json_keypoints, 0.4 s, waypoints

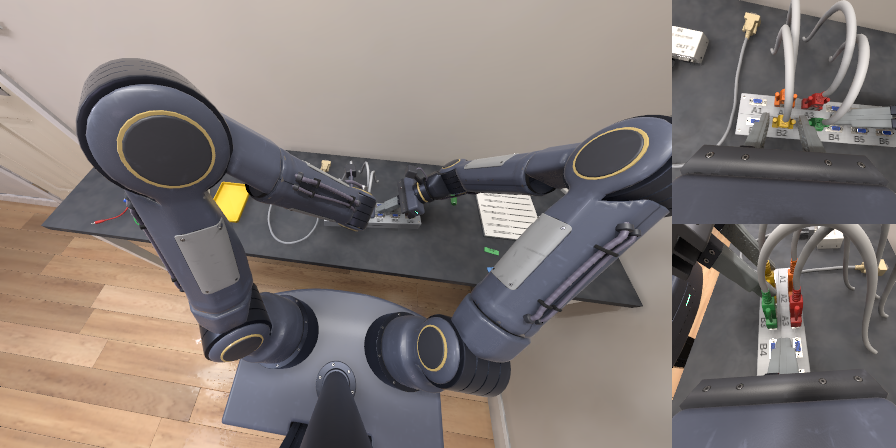R 433 -78 850, -7 72 -69, 99 11 1, 0. L 404 17 882, 56 5 -82, 11 -99 1, 41. Camera 35 9 1433, 49 7 -87, 14 -99 0
{"right": {"points": [442.2, -164.9, 933.2, 423.4, -79.6, 850.3, 443.2, -77.4, 850.4]}, "left": {"points": [336.4, 10.8, 980.6, 407.3, -13.4, 882.0, 400.8, 47.4, 881.3]}}

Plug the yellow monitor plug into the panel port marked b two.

{"right": {"points": [442.1, -162.4, 925.5, 423.4, -79.4, 840.3, 443.3, -77.2, 840.4]}, "left": {"points": [335.5, 11.4, 983.4, 405.5, -15.3, 884.2, 398.7, 49.1, 883.2]}}
